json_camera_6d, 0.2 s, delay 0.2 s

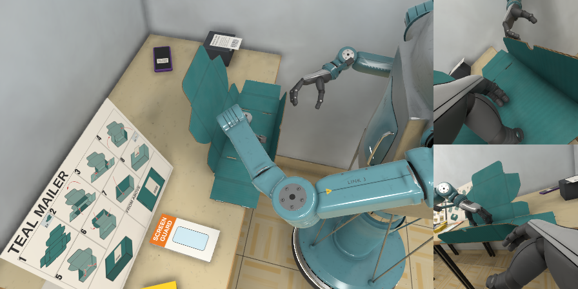R 314 -144 1148, -22 96 -15, -97 -20 15, 60, tips 15 9 125, 21 84 125, 4 85 125. L 84 -21 1073, 0 61 79, -25 77 -59, 56, tips 16 -13 124, 21 -83 125, 4 -84 125. Base. Camera 1630, 0 -62 -79
{"right": {"position": [0.314, -0.144, 1.148], "rotation": [-0.118, -0.184, -0.976, -0.967, -0.200, 0.154], "gripper": 0.060, "thumb": [0.015, 0.009, 0.125], "index": [0.021, 0.084, 0.125], "middle": [0.004, 0.085, 0.125]}, "left": {"position": [0.084, -0.021, 1.073], "rotation": [0.967, 0.203, -0.154, -0.254, 0.768, -0.588], "gripper": 0.056, "thumb": [0.016, -0.013, 0.124], "index": [0.021, -0.083, 0.125], "middle": [0.004, -0.084, 0.125]}, "base": [0.000, 0.000, 0.000]}

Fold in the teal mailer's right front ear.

{"right": {"position": [0.273, -0.167, 1.150], "rotation": [-0.113, -0.196, -0.974, -0.968, -0.199, 0.152], "gripper": 0.060, "thumb": [0.015, 0.009, 0.125], "index": [0.021, 0.084, 0.125], "middle": [0.004, 0.085, 0.125]}, "left": {"position": [0.084, -0.014, 1.079], "rotation": [0.967, 0.201, -0.157, -0.255, 0.769, -0.586], "gripper": 0.062, "thumb": [0.016, -0.009, 0.124], "index": [0.021, -0.085, 0.125], "middle": [0.004, -0.086, 0.125]}, "base": [0.000, 0.000, 0.000]}
